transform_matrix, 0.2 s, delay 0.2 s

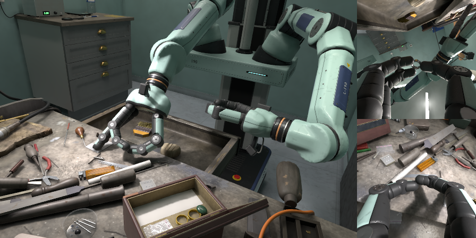R 918 24 97, 71 8 -70, 19 -98 8, 33, tips 0 -7 158, 15 6 159, -15 90 178. L 695 139 170, -13 -99 -1, 94 -13 31, 10, tips 0 19 159, 15 -15 160, -15 -12 160. Camera 1310 371 453, -78 -43 -45, -51 86 6
right matrix: 0.676 0.186 0.714 0.918 0.186 -0.979 0.079 0.024 0.714 0.079 -0.696 0.097; gripper: 0.033; thumb: 0.000 -0.007 0.158; index: 0.015 0.006 0.159; middle: -0.015 0.090 0.178
left matrix: 0.306 0.943 -0.129 0.695 -0.027 -0.127 -0.992 0.139 -0.952 0.307 -0.013 0.170; gripper: 0.010; thumb: 0.000 0.019 0.159; index: 0.015 -0.015 0.160; middle: -0.015 -0.012 0.160

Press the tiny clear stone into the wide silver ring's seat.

right matrix: 0.673 0.186 0.716 0.945 0.183 -0.980 0.082 0.025 0.716 0.076 -0.694 0.096; gripper: 0.031; thumb: 0.000 -0.007 0.157; index: 0.015 0.007 0.159; middle: -0.015 0.088 0.179
left matrix: 0.306 0.943 -0.130 0.695 -0.028 -0.127 -0.991 0.139 -0.952 0.307 -0.013 0.170; gripper: 0.000; thumb: 0.000 0.016 0.157; index: 0.015 -0.010 0.157; middle: -0.015 -0.009 0.158
